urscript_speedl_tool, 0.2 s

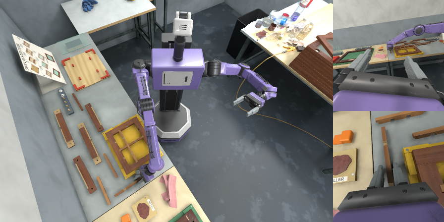R -146 1158 97, -59 71 -39, -55 0 83, 28. L 458 835 456, -86 7 -50, -46 30 83, 94. Base. Camera 1179, 3 89 46, 100 -3 0

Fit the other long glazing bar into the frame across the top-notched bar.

speedl(in_tool([0.000, 0.000, 0.000, 0.00, 0.00, 0.00]), a=5) # right
rq_move(255) # right
speedl(in_tool([0.000, 0.000, 0.000, 0.00, 0.00, 0.00]), a=5) # left
rq_move(0) # left
set_base([0.000, 0.000, 0.00])
